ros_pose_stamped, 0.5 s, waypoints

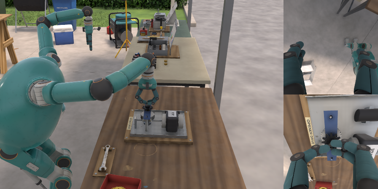R 572 -265 135, 0 0 -100, 96 -27 0, 2, tips 0 -11 130, 12 8 131, -12 8 131. L 348 498 237, 0 0 -100, 0 -100 0, 126, tips 0 75 145, 12 -74 147, -12 -74 147. Base. Camera 241 -1543 829, 21 88 -44, 97 -23 0
right_pose: {position: {x: 0.5716, y: -0.2646, z: 0.1354}, orientation: {x: -0.797, y: -0.604, z: -0.001, w: 0.001}}
right_gripper: {position: 0.0017}
right_thumb: {thumb_x: 0.0000, thumb_y: -0.0109, thumb_z: 0.1298}
right_index: {index_x: 0.0115, index_y: 0.0078, index_z: 0.1312}
right_middle: {middle_x: -0.0115, middle_y: 0.0080, middle_z: 0.1310}
left_pose: {position: {x: 0.3484, y: 0.4985, z: 0.2372}, orientation: {x: -1.000, y: 0.000, z: 0.000, w: 0.000}}
left_gripper: {position: 0.1261}
left_thumb: {thumb_x: 0.0000, thumb_y: 0.0751, thumb_z: 0.1454}
left_index: {index_x: 0.0115, index_y: -0.0741, index_z: 0.1465}
left_middle: {middle_x: -0.0115, middle_y: -0.0741, middle_z: 0.1465}
base: {forward: 0.0000, left: 0.0000, turn_left: 0.000}

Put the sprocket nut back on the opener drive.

right_pose: {position: {x: 0.5738, y: -0.2625, z: 0.1343}, orientation: {x: -0.998, y: -0.061, z: -0.001, w: -0.001}}
right_gripper: {position: 0.0000}
right_thumb: {thumb_x: 0.0000, thumb_y: -0.0061, thumb_z: 0.1272}
right_index: {index_x: 0.0115, index_y: 0.0032, index_z: 0.1280}
right_middle: {middle_x: -0.0115, middle_y: 0.0042, middle_z: 0.1277}
left_pose: {position: {x: 0.3489, y: 0.4985, z: 0.2375}, orientation: {x: -1.000, y: 0.000, z: 0.000, w: 0.000}}
